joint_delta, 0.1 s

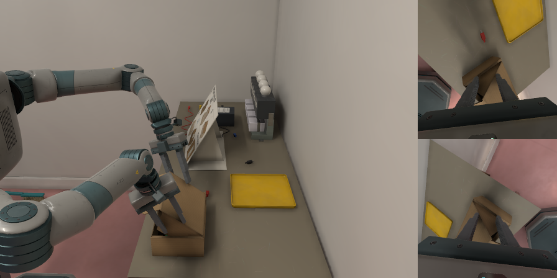R joints 84 37 -92 108 71 -67 -37, 646 -98 127, 30 24 -92, -87 -34 -37, 51. L joints 85 42 -93 110 -108 66 -41, 645 141 127, 30 -24 -92, 87 -33 37, 50. Torso joints 637. Base. Camera 776 -962 817, -2 90 -43, 100 3 0

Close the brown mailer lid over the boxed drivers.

R492480506416637467420499 L494474503411646542417499 B500500500
